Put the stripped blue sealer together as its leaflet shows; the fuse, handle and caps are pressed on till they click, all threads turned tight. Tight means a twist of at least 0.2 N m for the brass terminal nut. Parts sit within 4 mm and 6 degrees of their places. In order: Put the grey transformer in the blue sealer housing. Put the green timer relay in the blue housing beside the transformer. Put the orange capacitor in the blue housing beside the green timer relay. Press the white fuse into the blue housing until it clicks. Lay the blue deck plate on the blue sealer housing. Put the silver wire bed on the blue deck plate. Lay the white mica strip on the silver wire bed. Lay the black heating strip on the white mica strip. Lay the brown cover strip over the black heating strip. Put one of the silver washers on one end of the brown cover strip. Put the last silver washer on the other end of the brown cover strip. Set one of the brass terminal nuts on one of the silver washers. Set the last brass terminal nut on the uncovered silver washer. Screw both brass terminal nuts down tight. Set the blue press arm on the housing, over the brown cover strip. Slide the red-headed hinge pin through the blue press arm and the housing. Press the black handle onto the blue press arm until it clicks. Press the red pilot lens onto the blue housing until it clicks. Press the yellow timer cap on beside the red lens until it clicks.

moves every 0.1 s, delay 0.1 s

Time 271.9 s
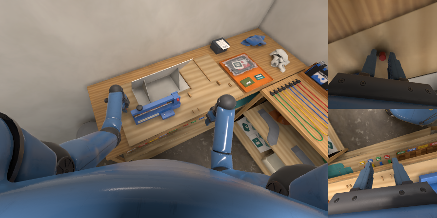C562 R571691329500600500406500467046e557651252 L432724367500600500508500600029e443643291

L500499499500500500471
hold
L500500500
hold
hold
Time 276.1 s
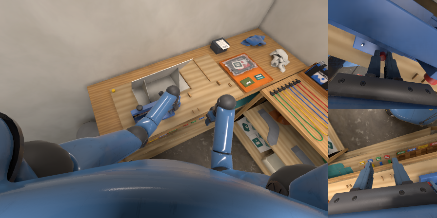C562 R571691329500600500406500467046e557651252 L514714358500600499577500564015e472639291

hold
hold
hold
L500504500
L500509500
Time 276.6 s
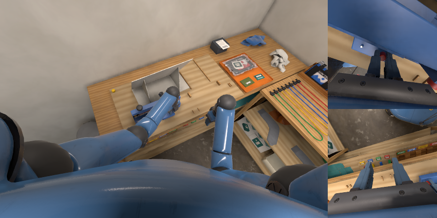C562 R571691329500600500406500467046e557651252 L514715358501600499577500564015e472639292

L500510499
L499514498
hold
L499512499
L499506499
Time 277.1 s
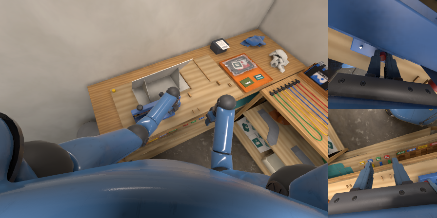C562 R571691330500600500406501467046e558651254 L514716359501600500577499564015e473639294

L499501499
L499499499
hold
hold
L500498499
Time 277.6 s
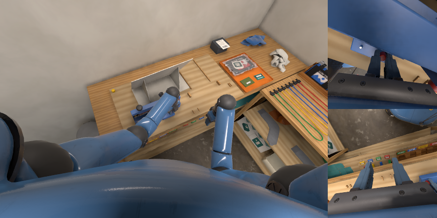C562 R571691329500600500406500467046e557651252 L514716358501600500577500564015e472639292

L499496499
hold
hold
hold
L499496499500500500510
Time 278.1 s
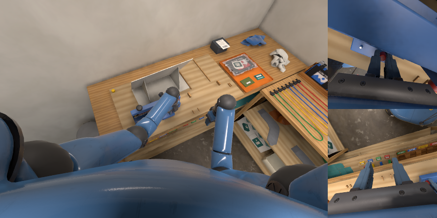C562 R571691329500600500406500467046e557651252 L513716357501600500577500564015e472639291

L499496499500500500507
hold
L499496499500500501500
hold
hold
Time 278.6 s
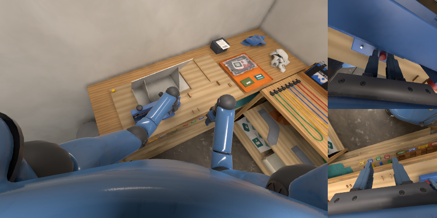C562 R571691329500600500406500467046e557651252 L514715358501600500577500564022e472640291

hold
hold
hold
hold
L500485499
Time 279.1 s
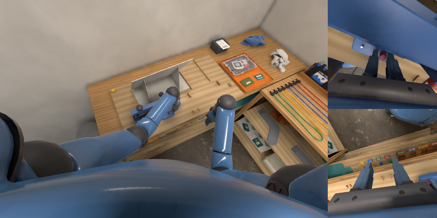C562 R571691329500600500406500467046e557651252 L514715358500600500577500564022e472639291

L498471498500499500500
L490467495500493500500
L479469490501485501518
L464474483502476501500
L452478477503468501500
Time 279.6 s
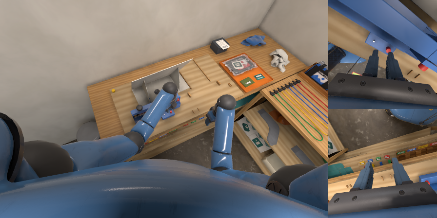C562 R571691329500600500406500467046e557651252 L507700355500600501566499575022e468643286

L447480474503464501500
L447480474503464500500
L447480474503464500500
L447480476503463500500
L448482482503464499500
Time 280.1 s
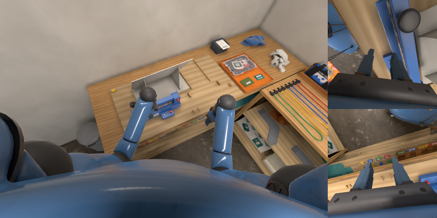C562 R571691329500600500406500467046e557651252 L479689341498600507505493600040e454650267

L450484488504465499500
L452486498504465499500
L454489507504466499500
L456492518504468498500
L458495527504469498500
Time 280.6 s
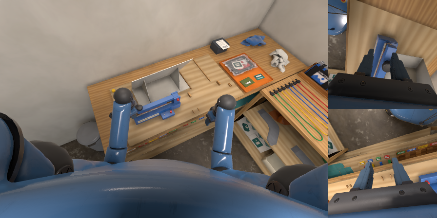C562 R571691329500600500406500467046e557651252 L453681340495599512443487581040e449651258

L460497538504469498500
L462499546504470497500
L463501551505471497500
L464502555505471497500
L465502556505472497500
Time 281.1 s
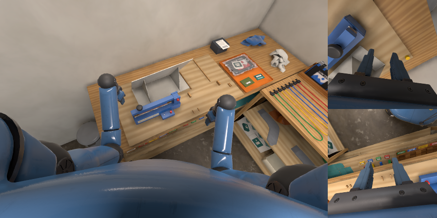C562 R571691329500600500406500467046e557651252 L432681363493598516408487536040e446649275

L464502556505472497500
L464502556506472496500
L465501556506472496500
L466501554506473496500
L468501550505475496500
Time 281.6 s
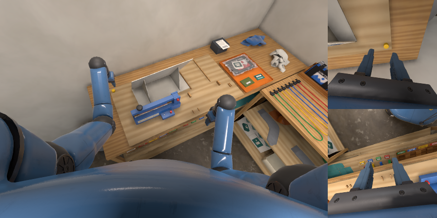C562 R571691329500600500406500467046e557651252 L412682394490597521402494483040e437637302

L476501539504480497500
L484500526504486498500
L492500513503493499500
hold
hold
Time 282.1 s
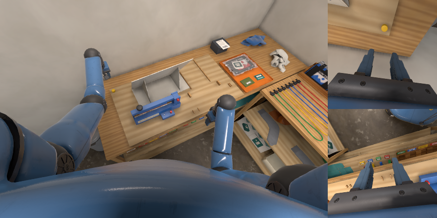C562 R571691329500600500406500467046e557651252 L403683409489597523410500457040e431621318

hold
hold
hold
L500501501
hold
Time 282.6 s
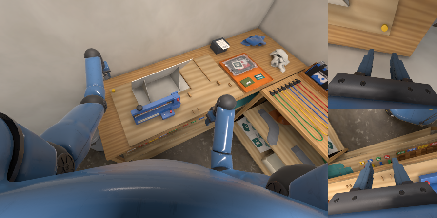C562 R571691329500600500406500467046e557651252 L403683409489597524410500457040e431622318

hold
hold
R500501500 L500501500
R500507500e500507501 L500506500e500506501
R500514500e500515501 L500514500e500515500
R500520499e500520500 L500520500e500520500
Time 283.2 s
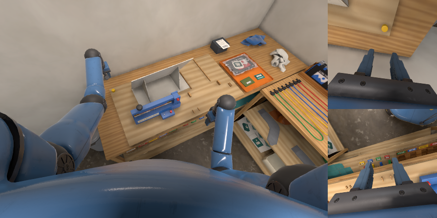C562 R571692329500600500406500467046e557650252 L403683409489597524410500457040e430620319

R500524500e500521500 L500524500e500520501
R500524500e500520500 L500524500e500520501
R500521500e500520501 L500521500e500519501
R500519499e500520501 L500519500e500519500
R500520499e500520500 L500519499e500520500
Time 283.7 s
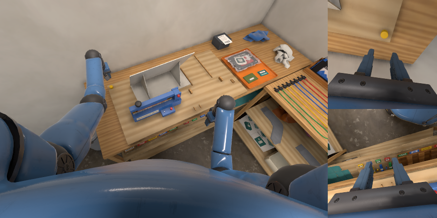C562 R571693329500600500406500467046e557650252 L403685409489597524410500457040e430620318

R500519500e500520501 L500519499e500520500
R500519500e500520501 L500519500e500519501
R500519500e500520501 L500519500e500519501
R500519500e500520501 L501519500e500520500
R500516500e500520502 L501516500e500520500
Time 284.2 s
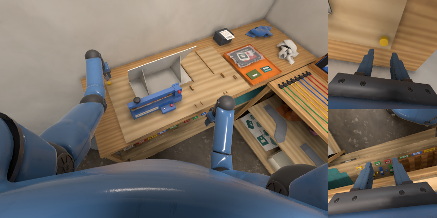C562 R571693329500600500406500467046e557650252 L403685409489597524410500457040e430620318

R500511500e500518502 L500511500e500518500
hold
hold
hold
hold
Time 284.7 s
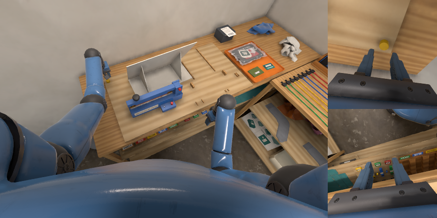C562 R571691329500600500406500467046e557651252 L403683409489597524410500457040e430621318

hold
hold
L500500499
R500500499
hold
hold
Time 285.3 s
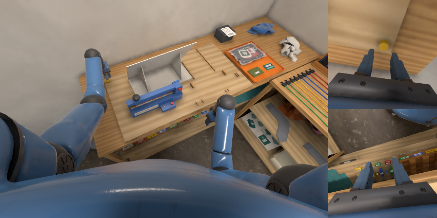C562 R571691329500600500406500467046e557651252 L403683409489597524410500457040e431621318

hold
L499511500
L499522500
L499523500
L499518500
L500510499
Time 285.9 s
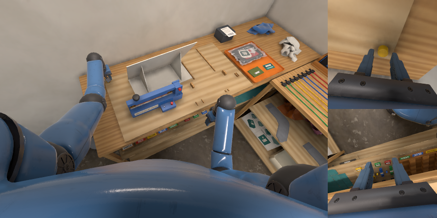C562 R571691329500600500406500467046e557651252 L403690409489597523410500457040e430620319

hold
hold
L500500500500500500460
hold
hold
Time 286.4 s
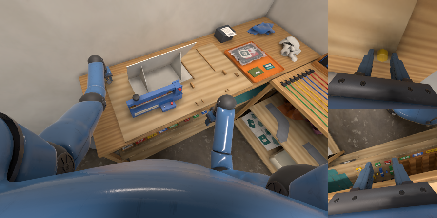C562 R571691329500600500406500467046e557651252 L402693409489597524410500457040e430620320

hold
hold
hold
hold
hold
L500488500
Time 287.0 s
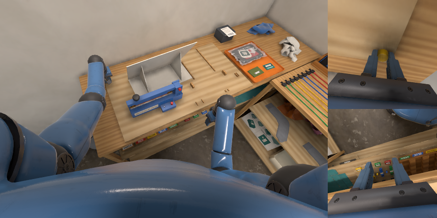C562 R571691329500600500406500467046e557651252 L402693409489597524410500457024e430620320

L501476500502500500500
L504472498507500502500
L507473496513500503500
L517474487513501502500
L529475477511501501500
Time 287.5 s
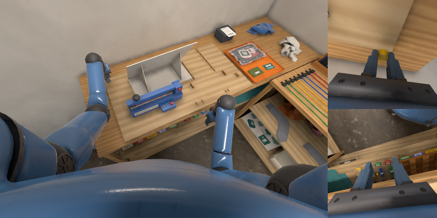C562 R571691329500600500406500467046e557651252 L405680408486592536409503458024e433629311

L537475470510501500500
L542475466509501499500
L544474464509501498500
L545474464509501498500
L546475464508501498500
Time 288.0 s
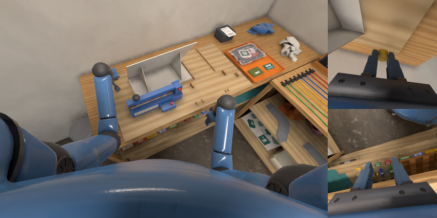C562 R571691329500600500406500467046e557651252 L426666390488584553409512461024e443644288

L547477465507502498500
L549479467507502497500
L552483470505501497500
L554486473504502496500
L556490476503502495500
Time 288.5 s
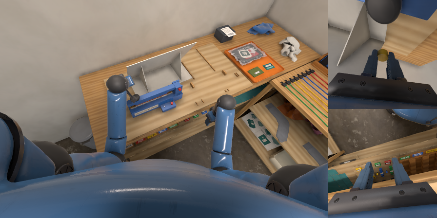C562 R571691329500600500406500467046e557651252 L453654372493577563409520465024e450650268

L559494479501502494500
L561497482499503494500
L560502484497503494500
L556509486494502495500
L549518487490501498500
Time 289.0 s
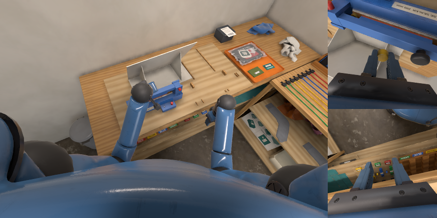C562 R571691329500600500406500467046e557651252 L485653361503578562410529468024e453651264

L539527488486500502500
L529534489483500505500
L519540490480499507500
L510540492481498508500
L504532495484498507500
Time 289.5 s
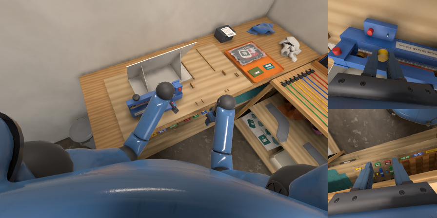C562 R571691329500600500406500467046e557651252 L501671355495593536409511460024e462648273

L501520496489499505500
L500509498
hold
hold
hold
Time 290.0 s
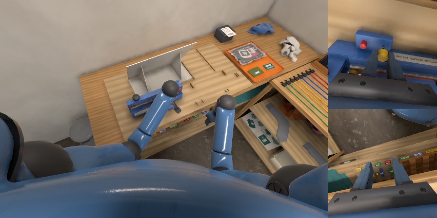C562 R571691329500600500406500467046e557651252 L502678354489597524409500458024e465647277

hold
L500507500
L500514500
L499514499
L499510499
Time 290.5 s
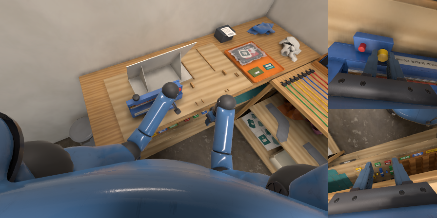C562 R571691329500600500406500467046e557651252 L502682354489597524409500458024e465647277

L500505500
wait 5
L500499500
hold
hold
hold
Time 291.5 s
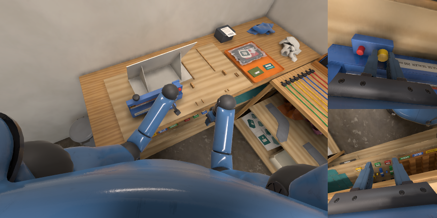C562 R571691329500600500406500467046e557651252 L502684354489597524409500458024e464647276

L500504499
L500509499
L499510499
L499513499
hold
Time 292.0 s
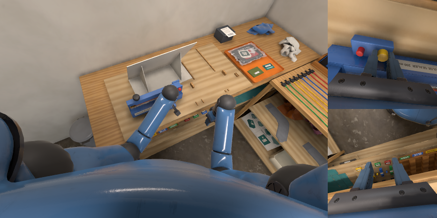C562 R571691329500600500406500467046e557651253 L502685355489596525409501458024e464647276

hold
L499505500
L499500500
L499498500
hold
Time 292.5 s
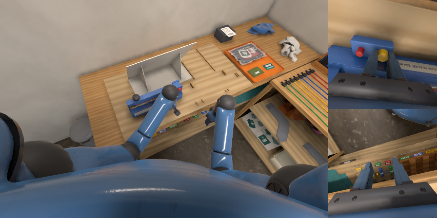C562 R571691329500600500406500467046e557651252 L502685353489597524409500458024e464647275

hold
hold
L500497500
L499496500
hold
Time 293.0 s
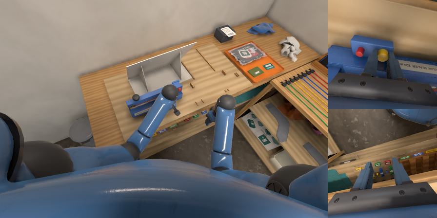C562 R571691329500600500406500467046e557651252 L502685353489597524409500458024e464647275

hold
hold
L499496500500500500510
L499496500500500501507
hold
hold
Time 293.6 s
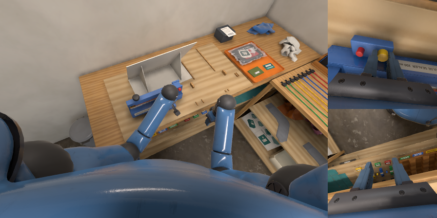C562 R571691329500600500406500467046e557651252 L502685353489597524409500458024e464647275

hold
L500499499500500500500
hold
hold
hold
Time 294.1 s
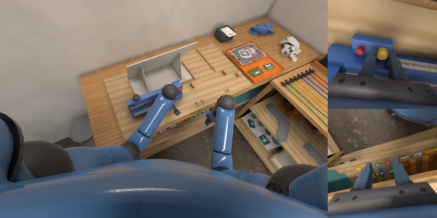C562 R571691329500600500406500467046e557651252 L502684354489597524409500458031e464647276

hold
L500487500501500500500
L498474499502500499500
L491470495504499498500
L481473490506497497500
L467477482508494496500
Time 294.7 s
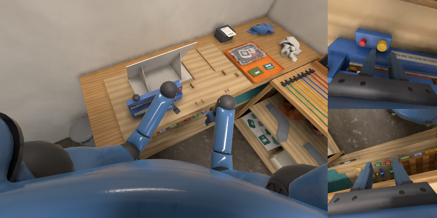C562 R571691329500600500406500467046e557651252 L500675353491596527409503458031e463647275

L455481475508492496500
L449484473509490496500
L447486474510488496500
L445489477510486495500
L444491481510485495500
